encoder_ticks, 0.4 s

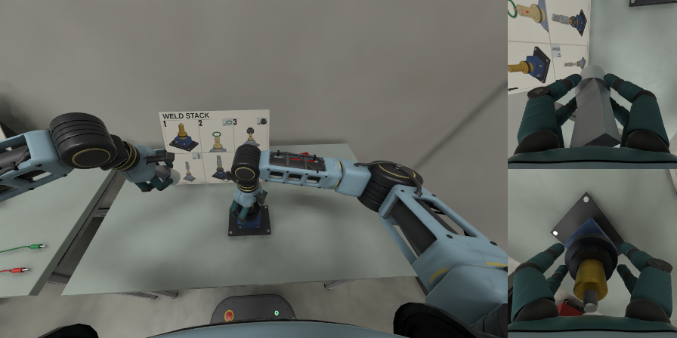R joints 70 19 -84 101 71 -93 122, 403 0 95, 0 0 -100, 75 -66 0, 76, tips 19 -46 131, 19 46 131, -19 47 131, -19 -46 131. L joints 100 76 -93 133 76 -76 62, 451 242 233, 44 -6 -90, -90 -5 -43, 29, tips 19 23 130, 19 -22 131, -19 -22 131, -19 23 131. Torso joints 690. Base. Camera 132 -2 607, 65 -3 -75, -5 -100 0
2845,2259,1097,3193,2859,987,3434,76,19,-46,131,19,46,131,-19,47,131,-19,-46,131,3183,2909,991,3560,2913,1181,2748,29,19,23,130,19,-22,131,-19,-22,131,-19,23,131,690,0,0,2048

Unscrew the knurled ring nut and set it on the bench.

2834,2259,1106,3197,2848,979,3535,76,18,-47,132,19,47,131,-19,47,131,-19,-47,131,3184,2909,993,3561,2915,1180,2748,14,17,-3,120,21,18,107,-17,17,109,-17,-18,107,690,0,0,2048
